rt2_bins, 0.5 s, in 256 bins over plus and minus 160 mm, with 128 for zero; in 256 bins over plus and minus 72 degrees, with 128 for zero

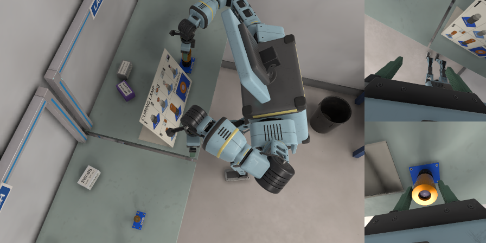R 409 -356 110, 0 1 -100, -18 -98 -1, 64. L 392 272 399, 0 0 -100, 0 -100 0, 110. Base. Camera 428 682 1521, 0 -40 -92, -100 0 0

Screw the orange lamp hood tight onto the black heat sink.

0 127 128 128 127 128 228 107 128 128 128 128 128 128 0 128 128 128
